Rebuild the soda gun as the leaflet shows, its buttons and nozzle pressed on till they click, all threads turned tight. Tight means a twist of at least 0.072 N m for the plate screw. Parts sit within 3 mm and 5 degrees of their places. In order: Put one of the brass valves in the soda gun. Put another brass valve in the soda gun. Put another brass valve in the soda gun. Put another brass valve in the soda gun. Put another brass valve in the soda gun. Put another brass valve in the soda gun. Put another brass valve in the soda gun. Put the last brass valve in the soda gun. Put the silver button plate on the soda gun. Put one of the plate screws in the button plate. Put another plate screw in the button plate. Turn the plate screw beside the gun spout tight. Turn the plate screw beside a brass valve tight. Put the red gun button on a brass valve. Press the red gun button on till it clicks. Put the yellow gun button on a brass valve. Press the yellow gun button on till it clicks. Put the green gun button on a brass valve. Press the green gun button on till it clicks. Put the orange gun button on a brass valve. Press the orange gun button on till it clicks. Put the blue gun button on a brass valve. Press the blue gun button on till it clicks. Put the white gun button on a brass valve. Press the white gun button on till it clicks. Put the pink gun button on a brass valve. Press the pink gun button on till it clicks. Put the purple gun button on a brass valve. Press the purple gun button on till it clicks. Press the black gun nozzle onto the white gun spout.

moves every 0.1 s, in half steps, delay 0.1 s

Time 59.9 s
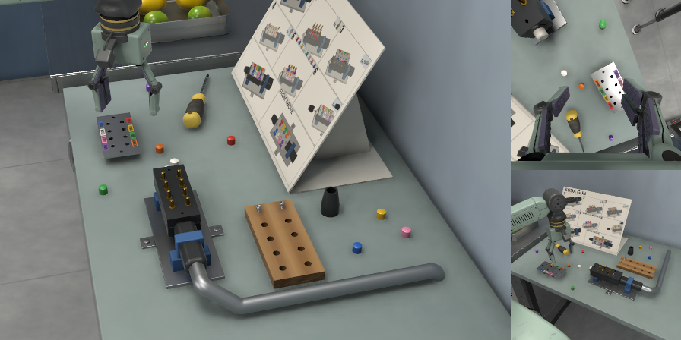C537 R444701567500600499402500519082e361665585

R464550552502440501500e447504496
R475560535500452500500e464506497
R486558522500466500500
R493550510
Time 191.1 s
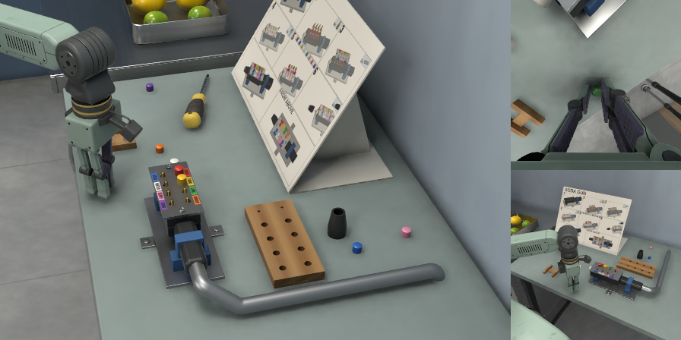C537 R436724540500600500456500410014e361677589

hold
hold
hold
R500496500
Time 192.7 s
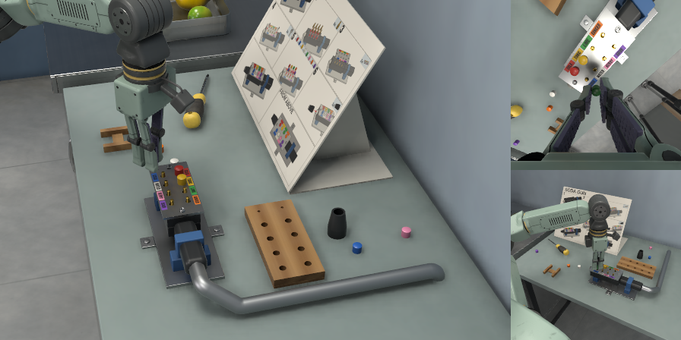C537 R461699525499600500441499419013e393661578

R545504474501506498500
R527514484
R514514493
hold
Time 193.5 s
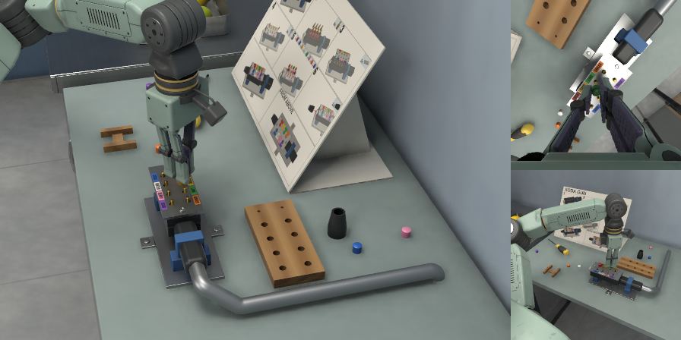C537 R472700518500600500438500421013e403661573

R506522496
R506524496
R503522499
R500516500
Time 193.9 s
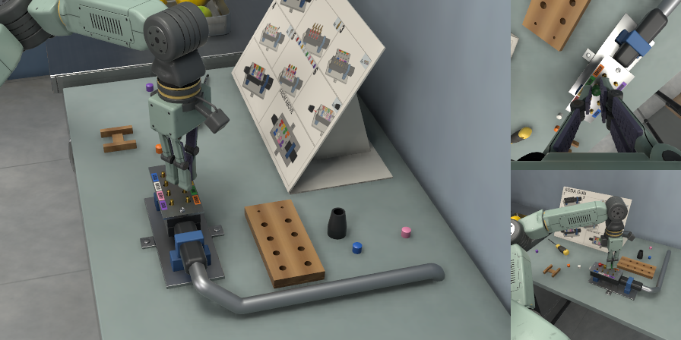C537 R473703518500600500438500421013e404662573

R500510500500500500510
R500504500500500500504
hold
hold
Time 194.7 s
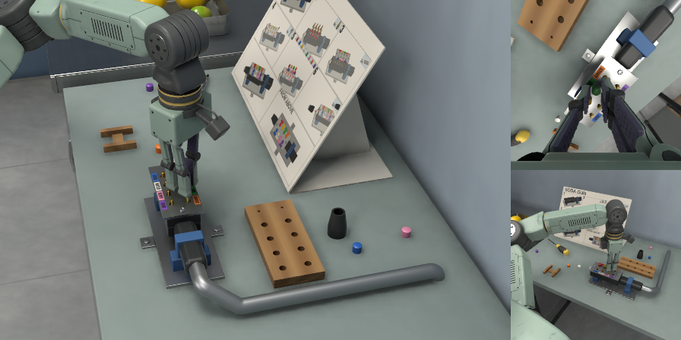C537 R473705518500600500438500421017e404663573

hold
hold
R500502500
R500512500
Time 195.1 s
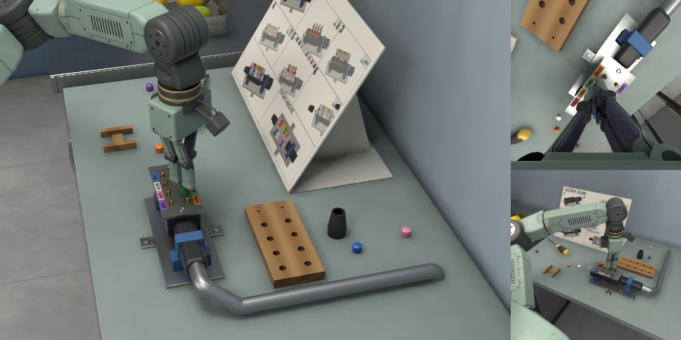C537 R473704518500600500438500421000e404662573

R500522500
R500524500
R500526500
hold
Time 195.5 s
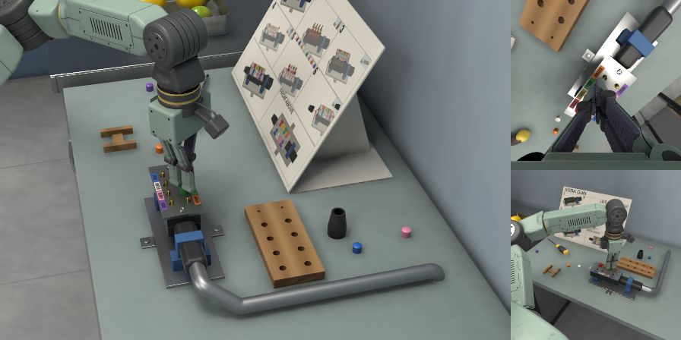C537 R473705518501600500438500421000e404663574

hold
R500510500
R500494504499500502510
R495480515499500502506
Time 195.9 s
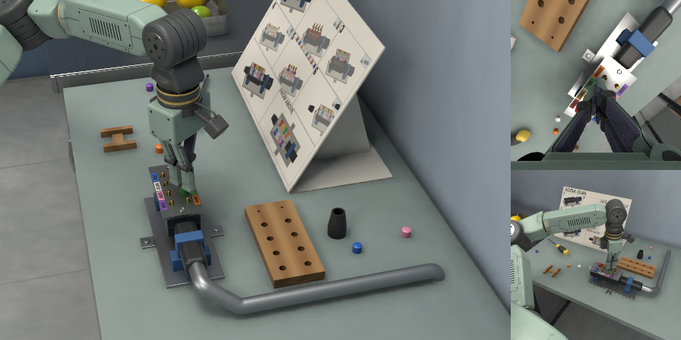C537 R473705518501600500438500421000e404663573

R489468534500500500528
R479476565
R472492591
R467506608
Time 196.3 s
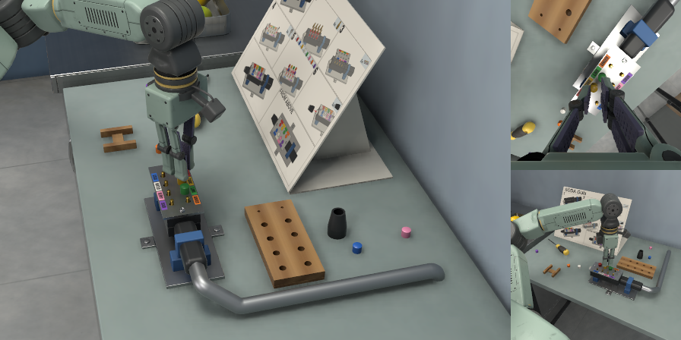C537 R471701524500600500438500421020e399662575

R466512610
R466516610
R468520606
R469528602e437522522
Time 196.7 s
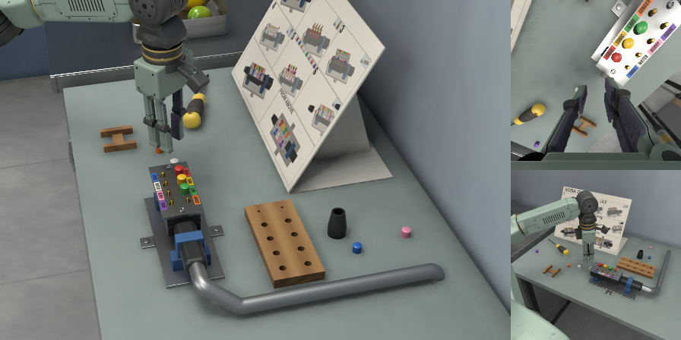C537 R464703547500600500438500421028e385667583

R470538596e436508515
R476548577e449512512
R484554554
R490554533
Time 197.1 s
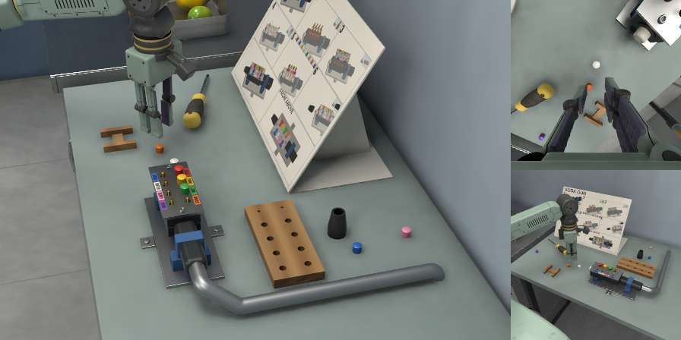C537 R458710566500600500438500421028e373671587

R496542514
R498524504
hold
hold
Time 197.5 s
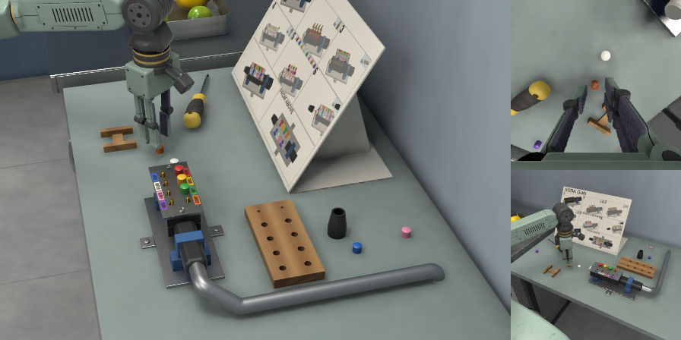C537 R457719570500600500438500421028e370675589

hold
R500512500
R502522501
R502524501
R502518501
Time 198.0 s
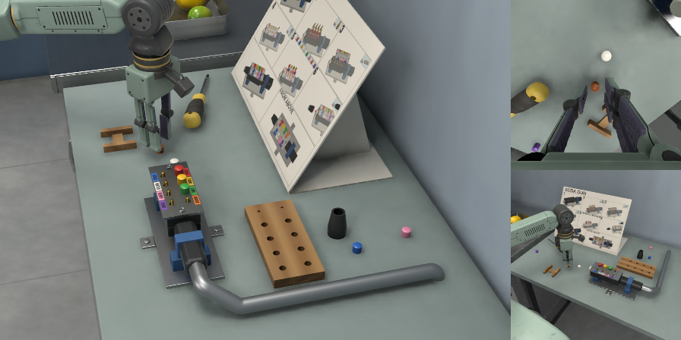C537 R457721570500600500438500421028e370676589

R500512500
R500508500
hold
hold
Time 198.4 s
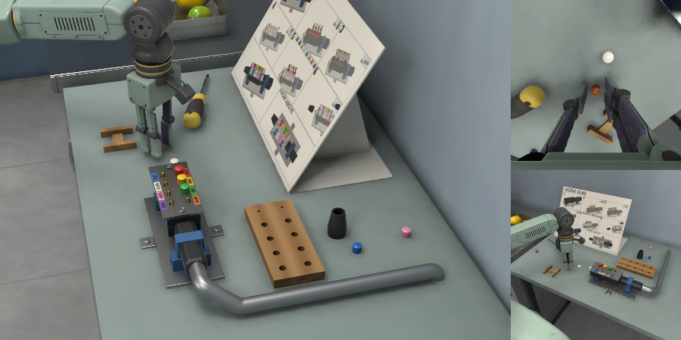C537 R457724570500600500438500421028e370678589

R500500500500500500472
hold
hold
hold
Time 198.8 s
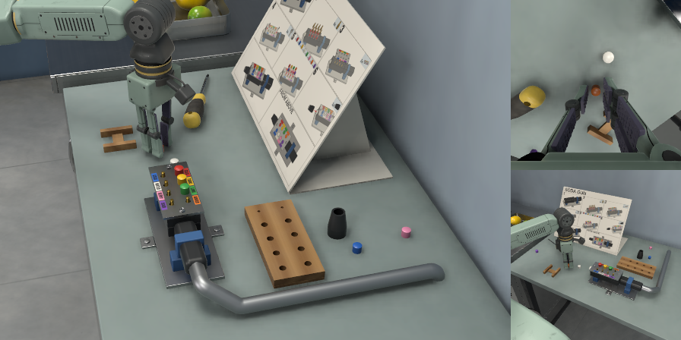C537 R457724570500600500438500421020e370678589

hold
hold
hold
hold
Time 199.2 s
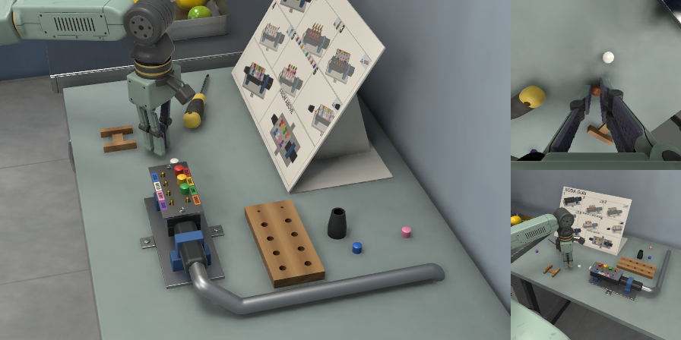C537 R457724570500600500438500421013e370678590

R500496500
R501474498
R503448493
R506430476
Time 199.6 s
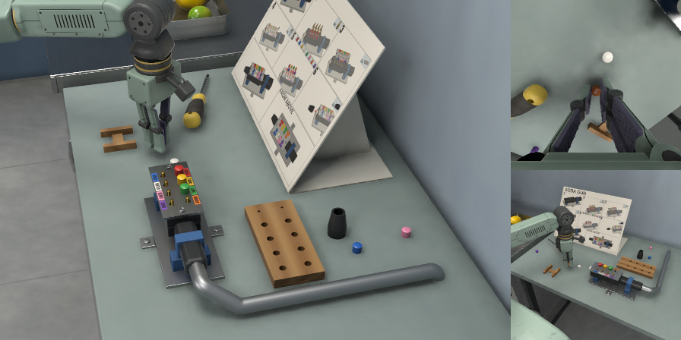C537 R457721570500600500438500421013e370677589

R513428457
R519434434
R524444417
R528458405
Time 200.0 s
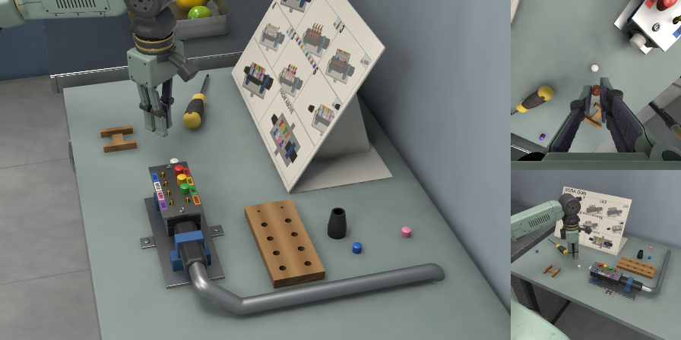C537 R460707560500600500438500421013e375669586

R528468399
R531474393
R530478395
R530480395
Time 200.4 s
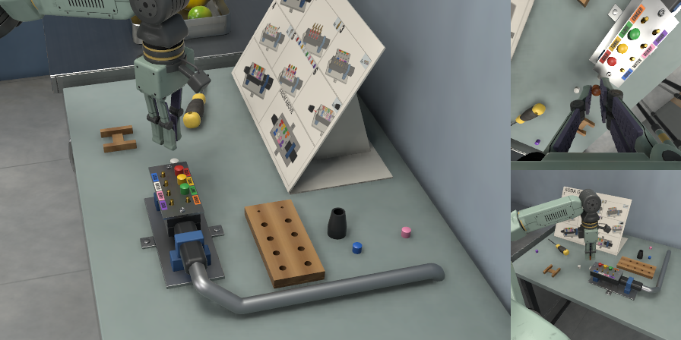C537 R466700539500600501438500421013e387662580

R529482397
R528490405e568502467
R523498416e568514471
R517514442
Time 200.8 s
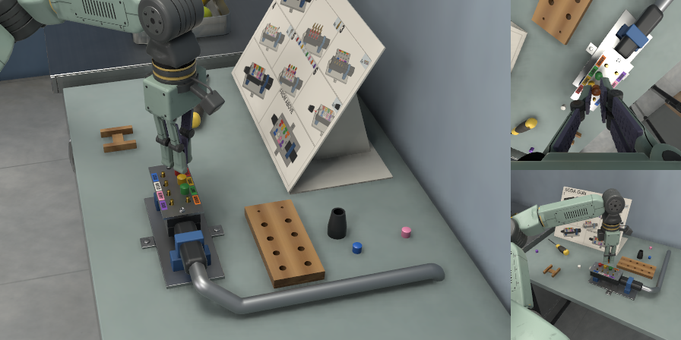C537 R472697518500600500438500421013e401657572

R510522469
R503518488
hold
R500500500
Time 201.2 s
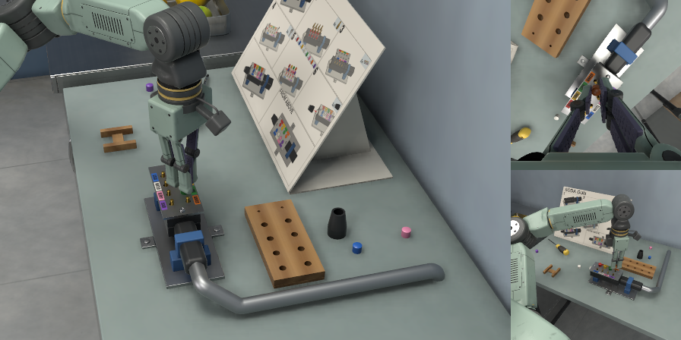C537 R474700512500600500438500421013e407660570

hold
R501502498
R503512497
R506522496
R505524498
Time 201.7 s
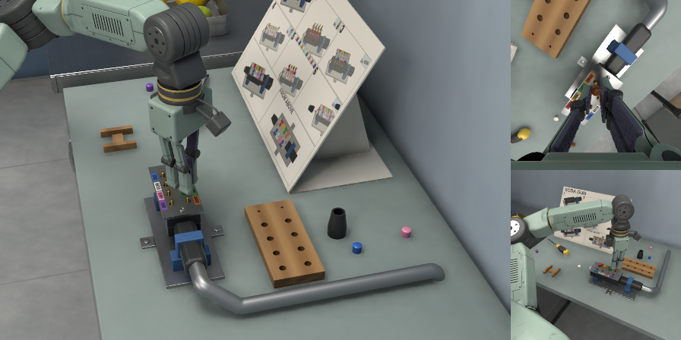C537 R474701512500600500438500421013e407660570

R503520499
R500514500
R500510500500500500510
R499506502500500500504
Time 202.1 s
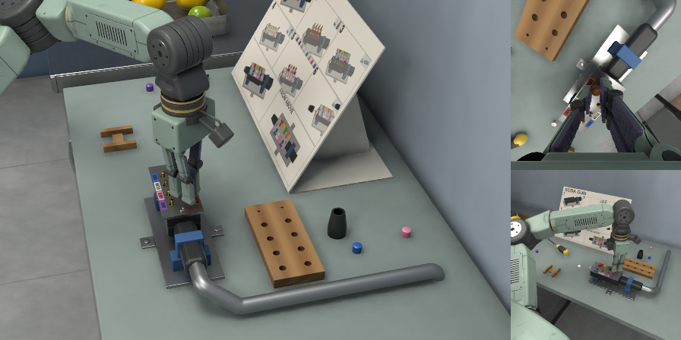C537 R474705512500600500438500422013e408662570

hold
hold
R500498500
R500492500
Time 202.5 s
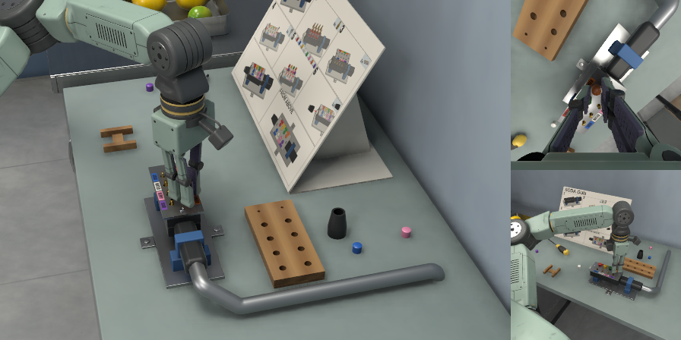C537 R474706512500600500438500422017e408662571

R500486500500500500483
hold
hold
hold
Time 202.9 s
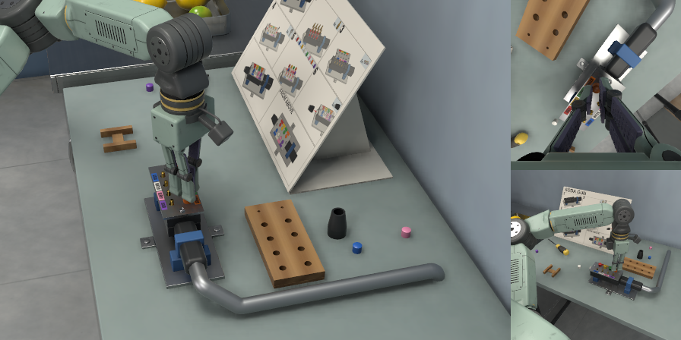C537 R474704512500600500438500421007e408662570

R501502498
R500512500
R500522500
R500524500
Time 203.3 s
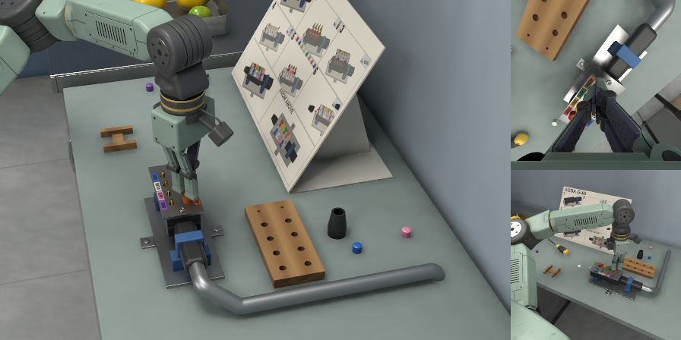C537 R474705512500600500438500422000e408662570

R500526500
R500528500
hold
hold
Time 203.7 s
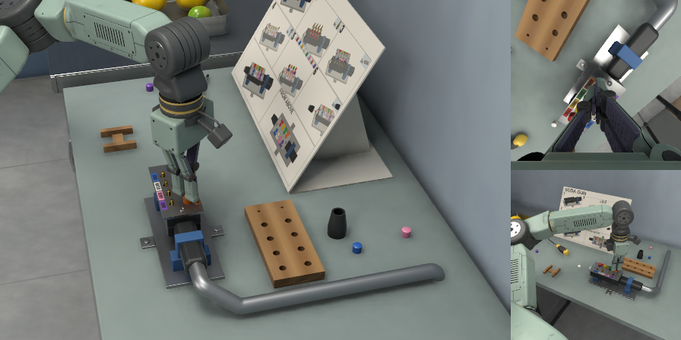C537 R474705512501600500438501421000e408662571

R500510500
R502494501499500502510
R516480498499500502506
R535468496498500499528
R567476488494500493500
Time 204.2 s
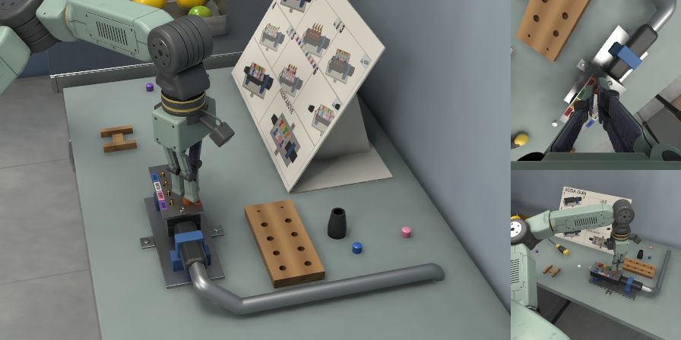C537 R476704512500600500438500421010e409662570

R594490485490498484500
R610504486485498480500
R614510486484496477500
R612514485486496478500
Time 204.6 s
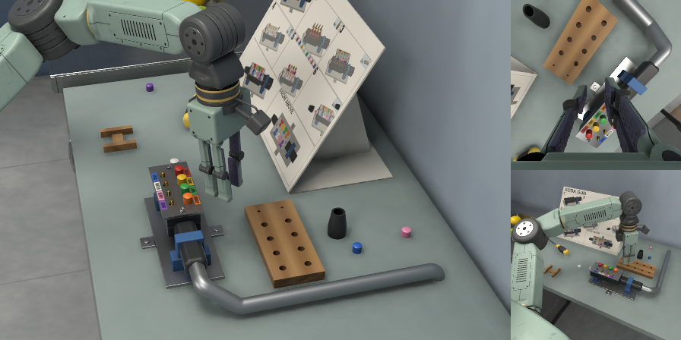C537 R493701509508599493439500421028e417663565

R616514482486498478500
R616514482484498477500
R612518485484498477500
R610526486486496478500
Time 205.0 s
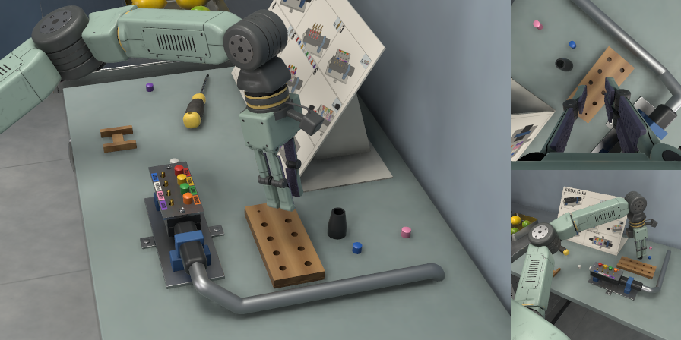C537 R516703506522596483440499420028e426669559

R603536485486496478500
R585548488489498482500
R560554494491498485500
R536552494494498489500
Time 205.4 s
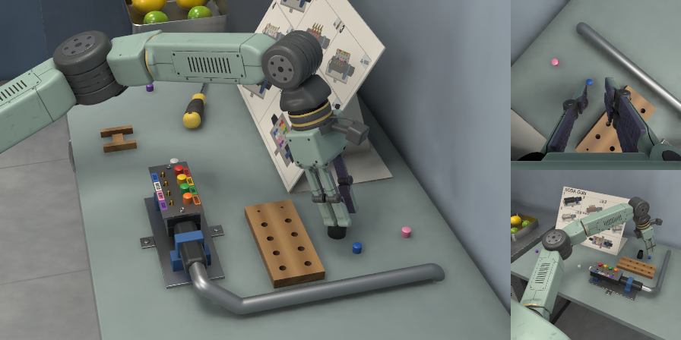C537 R535710503534591475442499419028e434677553

R514542498
R504524500
hold
hold
